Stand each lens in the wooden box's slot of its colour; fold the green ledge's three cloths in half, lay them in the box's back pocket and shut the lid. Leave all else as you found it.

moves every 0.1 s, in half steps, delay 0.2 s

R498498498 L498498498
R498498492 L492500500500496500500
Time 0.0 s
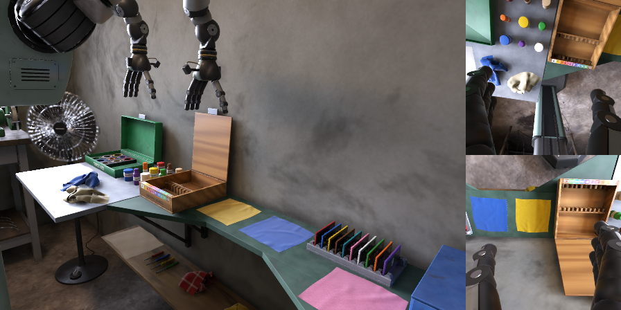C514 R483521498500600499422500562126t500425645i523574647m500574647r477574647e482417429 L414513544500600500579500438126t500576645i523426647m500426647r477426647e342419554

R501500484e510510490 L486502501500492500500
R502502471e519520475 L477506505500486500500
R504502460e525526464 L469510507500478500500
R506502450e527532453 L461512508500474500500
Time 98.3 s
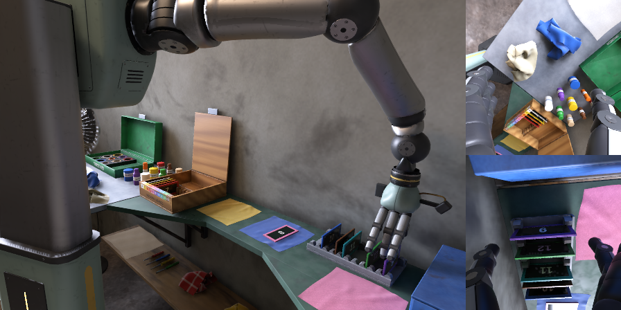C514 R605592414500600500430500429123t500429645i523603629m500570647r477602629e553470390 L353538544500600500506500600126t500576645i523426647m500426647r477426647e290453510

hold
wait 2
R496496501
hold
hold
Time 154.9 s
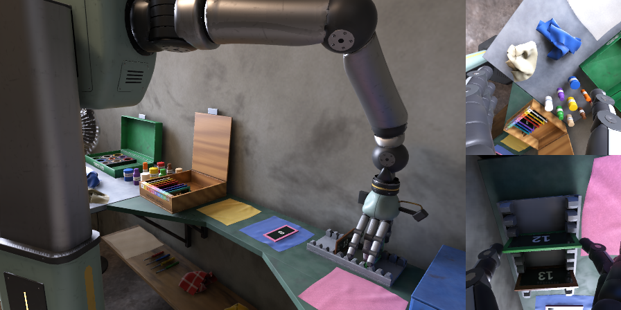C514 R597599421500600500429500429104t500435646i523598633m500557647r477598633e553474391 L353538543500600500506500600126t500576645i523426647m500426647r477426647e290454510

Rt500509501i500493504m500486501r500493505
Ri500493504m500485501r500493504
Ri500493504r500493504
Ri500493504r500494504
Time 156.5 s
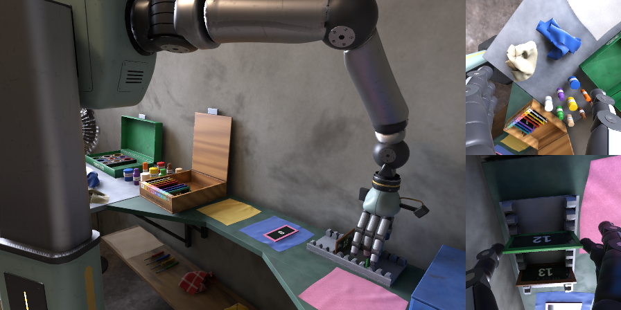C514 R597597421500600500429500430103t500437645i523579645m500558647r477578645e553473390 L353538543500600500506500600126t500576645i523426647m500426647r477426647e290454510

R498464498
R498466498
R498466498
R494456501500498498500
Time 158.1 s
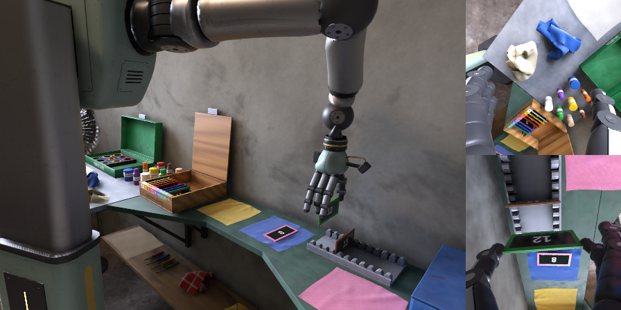C514 R570579442501600500430500429103t500437645i523579645m500558647r477578645e549470382 L353538543500600500506500600126t500576645i523426647m500426647r477426647e290454510

R434498547
R434498547
R434498547
R434500547
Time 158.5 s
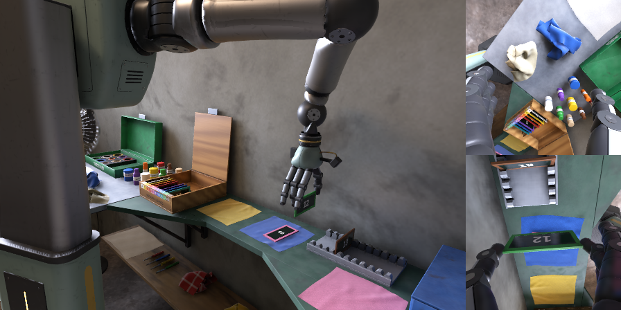C514 R556578453501600500430500429103t500437645i523579645m500558647r477578645e553471389 L353538544500600500506500600126t500576645i523426647m500426647r477426647e290454510

R434500545502500502500
R433498543
R433498543
R432498543
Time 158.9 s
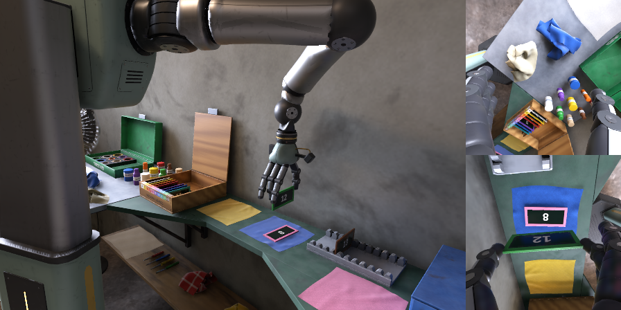C514 R542579463500600500430500429103t500437645i523579645m500558647r477578645e557473400 L353538544500600500506500600126t500576645i523426647m500426647r477426647e290454510

R431500541e512508583
R429500542e507506591
R433498541e503504589
R428498538
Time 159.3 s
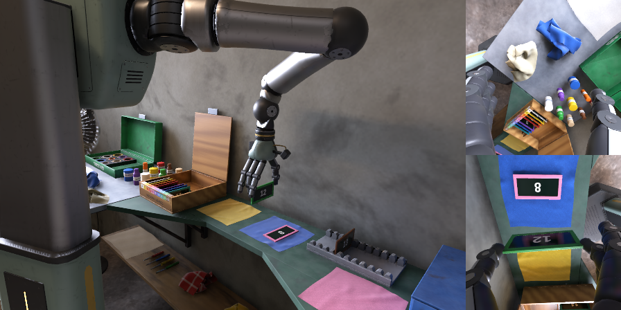C514 R527579473500600500430500429103t500437645i523579645m500558647r477578645e560475416 L353538543500600500506500600126t500576645i523426647m500426647r477426647e290454510

R428498538
R428500536
R428500536
R429498533
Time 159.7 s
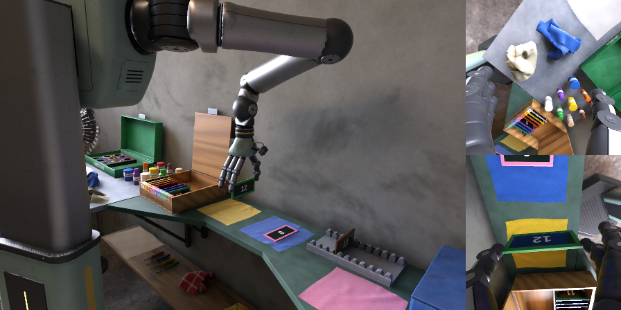C514 R512578482500600500430500429103t500437645i523579645m500558647r477578645e559477436 L353538544500600500506500600126t500576645i523426647m500426647r477426647e290454510

R427498534e471508592
R427500532e461502596
R427500530e457492595
R427500530500500502500e450482592
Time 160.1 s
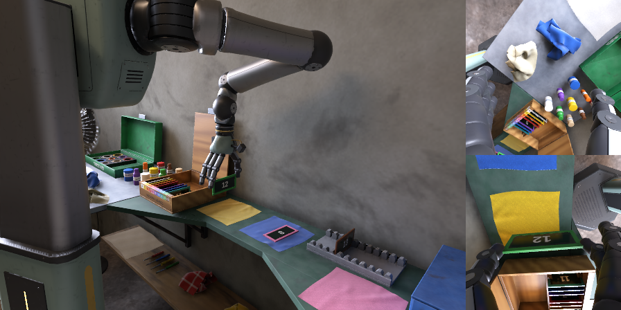C514 R496579490501600500430500429103t500437645i523579645m500558647r477578645e554480456 L353538544500600500506500600126t500576645i523426647m500426647r477426647e290454510

R429498530
R429498530
R427500530e436496575
R427506534e430488574
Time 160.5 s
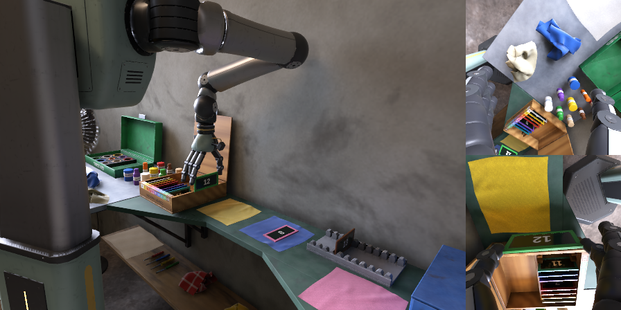C514 R480579497501600500429500429103t500437645i523579645m500558647r477578645e543478476 L352538544500600500506500600126t500576645i523426647m500426647r477426647e290454510

R432512535e432496564
R445518530
R460520525
R475516518
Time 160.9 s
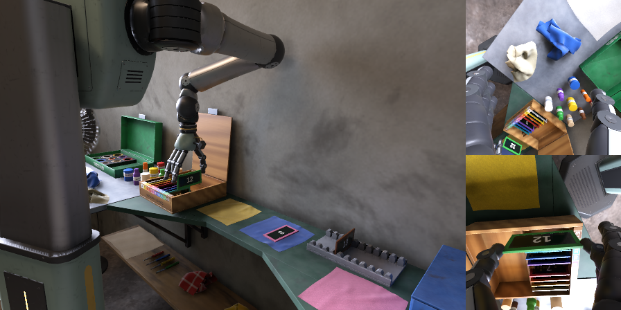C514 R465581505501600500429500429103t500437645i523579645m500558647r477578645e528477492 L352538544500600500506500600126t500576645i523426647m500426647r477426647e290454510

R484510512
R493504504
hold
hold
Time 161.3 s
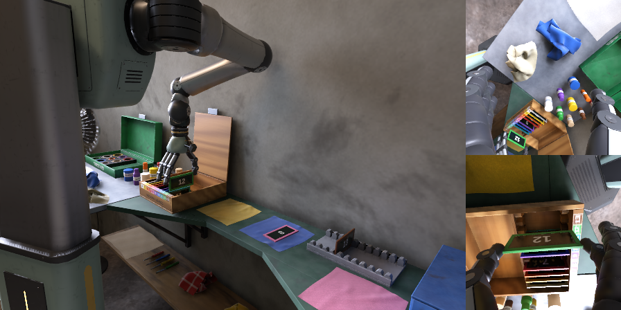C514 R458584510501600500430500429103t500437645i523579645m500558647r477578645e521480496 L352538544500600500506500600126t500576645i523426647m500426647r477426647e290454510

hold
hold
R503500495
R505500495
hold
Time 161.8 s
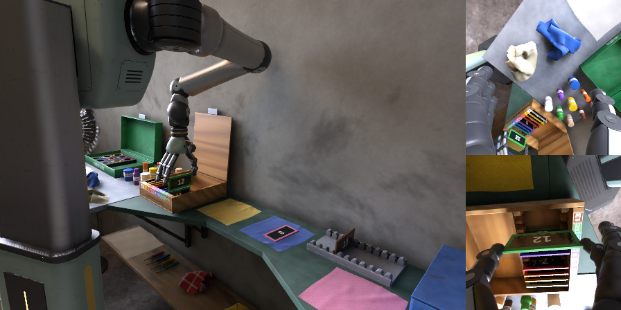C514 R458585510501600500430500429103t500437645i523579645m500558647r477578645e521480497 L352538544500600500506500600126t500576645i523426647m500426647r477426647e290454510

hold
hold
hold
R500502498
R500504498
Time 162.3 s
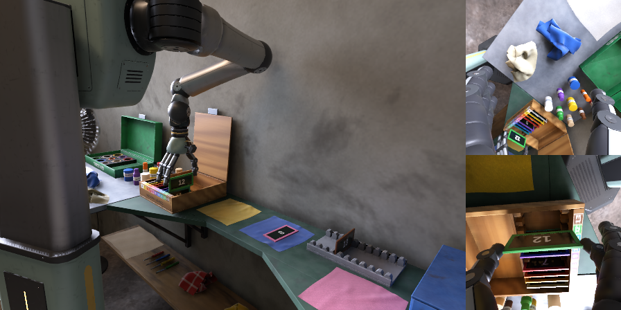C514 R458585510501600500430500429103t500437645i523579645m500558647r477578645e522481496 L352538544500600500506500600126t500576645i523426647m500426647r477426647e290454510

R501506496
R502508498
R502510498
R502510498
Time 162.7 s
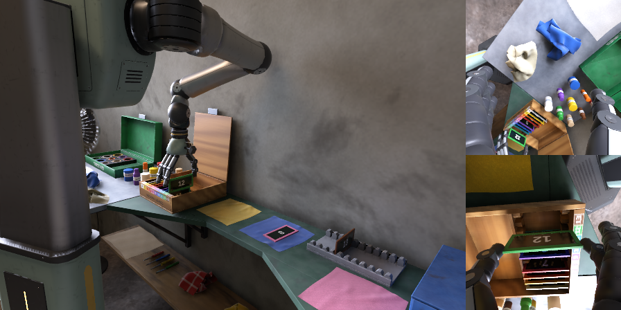C514 R458586510501600500430500429103t500437645i523579645m500558647r477578645e521481496 L352538544500600500506500600126t500576645i523426647m500426647r477426647e290454510

R502508498
R502508498
R500510498
R500510498
